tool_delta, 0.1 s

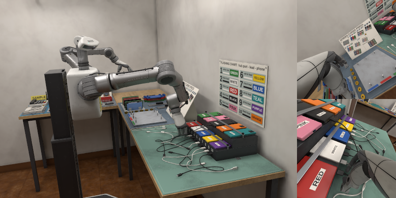R 199 609 1481, 19 93 32, 12 30 -95, 6, tips 17 34 122, 18 67 124, 7 46 79, -11 43 71. L -211 301 1992, 0 100 0, -97 0 -24, 104, tips 9 10 133, 25 -112 135, 6 -113 135, -11 -113 131. Base. Camera 633, -1 24 97, 100 5 0

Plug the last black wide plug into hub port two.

R499499493500500500501t500500500i500501500m500500501r500500500 L500500500500500500500 B500500500
